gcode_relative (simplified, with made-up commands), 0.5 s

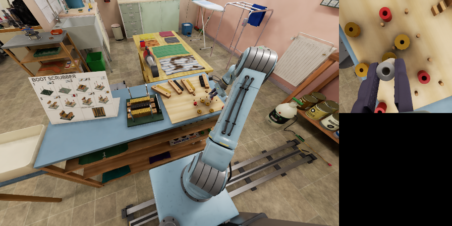R 502 -312 100, 15 52 -84, 96 -27 0, 21. Base. Head -19 52. Camera 11 160 665, 59 -20 -78, -32 -95 0

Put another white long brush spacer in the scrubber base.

G91 G1 X-0.1 Y113.0 Z29.0 A-0.1 B-0.1 C-0.7 S0.3
